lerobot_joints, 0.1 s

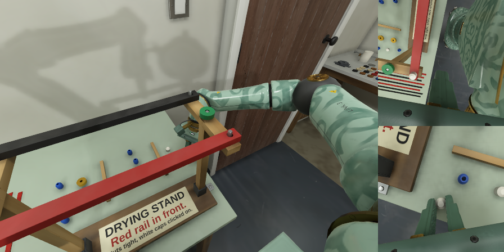R joints 88 47 -101 89 -99 79 74, 483 -222 837, -17 30 -94, 87 50 0, 17. L joints 137 27 -66 122 -84 127 -29, 232 91 1238, 1 0 -100, -100 2 -1, 0. Torso joints 300. Base. Head -29 43. Camera 155 -40 1341, 64 -35 -68, -48 -88 0
{"right_j1.pos": 88.2, "right_j2.pos": 47.2, "right_j3.pos": -101.3, "right_j4.pos": 89.2, "right_j5.pos": -99.0, "right_j6.pos": 79.5, "right_j7.pos": 74.0, "right_grip.pos": 15, "left_j1.pos": 136.7, "left_j2.pos": 27.4, "left_j3.pos": -66.4, "left_j4.pos": 121.7, "left_j5.pos": -84.1, "left_j6.pos": 127.1, "left_j7.pos": -28.8, "left_grip.pos": 0, "t1.pos": 299.9, "forward.pos": 0.0, "left.pos": 0.0, "turn_left.pos": 0.0, "pan.pos": -28.5, "tilt.pos": 42.9}

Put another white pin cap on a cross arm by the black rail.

{"right_j1.pos": 94.2, "right_j2.pos": 47.7, "right_j3.pos": -101.6, "right_j4.pos": 91.1, "right_j5.pos": -97.4, "right_j6.pos": 85.0, "right_j7.pos": 71.5, "right_grip.pos": 0, "left_j1.pos": 137.0, "left_j2.pos": 27.4, "left_j3.pos": -66.4, "left_j4.pos": 121.5, "left_j5.pos": -84.1, "left_j6.pos": 127.3, "left_j7.pos": -29.1, "left_grip.pos": 0, "t1.pos": 298.6, "forward.pos": 0.0, "left.pos": 0.1, "turn_left.pos": 0.0, "pan.pos": -28.4, "tilt.pos": 42.9}
